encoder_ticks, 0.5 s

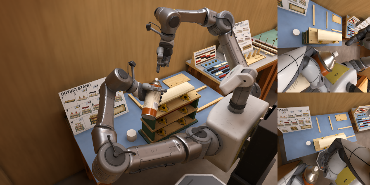R joints 140 37 -91 76 -37 95 -51, 401 134 555, -29 58 -76, 39 -65 -65, 0, tips 22 47 87, 18 52 135, 7 47 81, -11 44 71. L joints 90 96 -70 117 -19 84 -117, 320 191 483, -78 -61 -16, -42 32 85, 63, tips 7 25 127, 21 -53 122, 4 -58 120, -13 -57 119. Torso joints 593. Base. Camera -141 785 1085, 57 -54 -62, -69 -72 -1
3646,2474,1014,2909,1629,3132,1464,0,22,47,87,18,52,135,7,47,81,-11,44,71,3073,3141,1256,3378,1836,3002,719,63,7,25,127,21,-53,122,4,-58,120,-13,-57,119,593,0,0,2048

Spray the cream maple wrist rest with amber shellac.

3646,2472,1016,2915,1628,3124,1471,0,22,48,87,18,52,135,7,47,81,-11,44,71,3075,3141,1256,3376,1833,3005,721,49,7,24,127,22,-44,116,5,-51,115,-12,-51,114,593,0,0,2048
